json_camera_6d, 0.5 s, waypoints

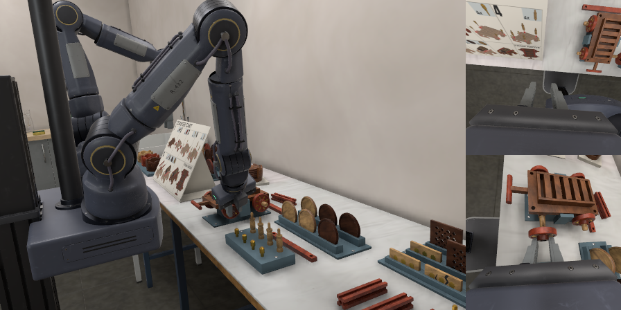R 3 155 1080, 1 65 76, 85 -41 34, 21. L -225 -106 1345, 8 98 20, 42 15 -89, 30. Base. Camera 440, -8 -98 -20
{"right": {"position": [0.003, 0.155, 1.080], "rotation": [-0.528, -0.644, 0.553, 0.849, -0.406, 0.338], "gripper": 0.021}, "left": {"position": [-0.225, -0.106, 1.345], "rotation": [0.903, -0.155, 0.402, 0.423, 0.149, -0.894], "gripper": 0.030}, "base": [0.000, 0.000, 0.000]}

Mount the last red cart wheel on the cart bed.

{"right": {"position": [0.009, 0.173, 1.087], "rotation": [-0.521, -0.652, 0.550, 0.853, -0.399, 0.336], "gripper": 0.000}, "left": {"position": [-0.225, -0.106, 1.344], "rotation": [0.902, -0.155, 0.402, 0.424, 0.150, -0.893], "gripper": 0.030}, "base": [0.000, 0.000, 0.000]}
